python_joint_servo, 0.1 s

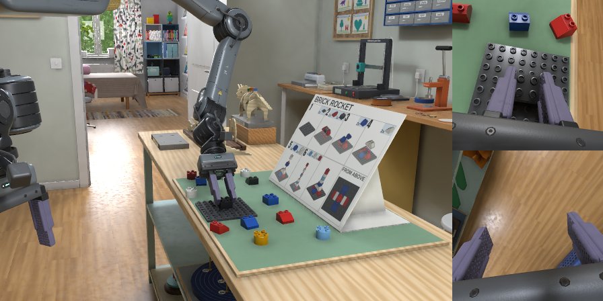R joints 20 -2 8 76 44 -92 116, 532 -311 933, 7 10 -99, 22 -97 -8, 94. L joints 38 55 -113 93 31 -18 -115, 393 251 846, 66 -34 -67, -46 -89 0, 30. Torso joints 610. Base. Camera 1183 -525 1235, -69 68 -23, 70 71 0
right.servo_j([0.349, -0.035, 0.137, 1.320, 0.773, -1.614, 2.028])
right.gripper.move(0.094)
left.servo_j([0.655, 0.959, -1.974, 1.628, 0.534, -0.311, -2.007])
left.gripper.move(0.030)
torso.move(0.610)
base.move(0.000, 0.000, 0.000)

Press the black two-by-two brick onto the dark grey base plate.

left.servo_j([0.661, 0.965, -1.973, 1.640, 0.522, -0.319, -2.009])
left.gripper.move(0.000)
